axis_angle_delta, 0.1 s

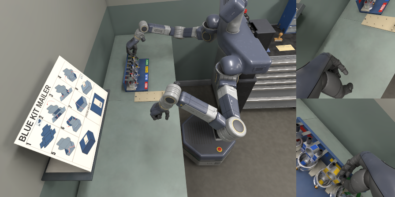R 646 -299 157, 0 0 -100, 97 25 0, 3, tips 12 37 123, 24 55 125, 7 57 126, -10 40 61, -21 40 55. L 419 372 241, -24 11 -96, -88 40 26, 12, tips 15 -27 124, 15 -65 125, 7 -43 74, -10 -40 66, -22 -39 60. Base. Camera 408 928 1074, 9 -64 -77, -100 -3 -9

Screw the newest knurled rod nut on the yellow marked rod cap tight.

right position: 0.0 0.0 -0.1; rotation: 0.00 0.00 -1.00 26.0; gripper: 0.0; thumb: 0.6 1.6 -0.6; index: -0.2 -1.0 -0.3; middle: -0.1 -1.2 -0.5; ring: 0.0 0.0 -0.2; little: 0.0 0.0 -0.2
left position: 0.0 0.0 0.0; gripper: 1.2; thumb: 0.0 0.0 0.0; index: -0.1 0.0 0.0; middle: 0.0 0.0 0.0; ring: 0.0 0.0 0.0; little: 0.0 0.0 0.0
base: 0.0 0.0 0.0
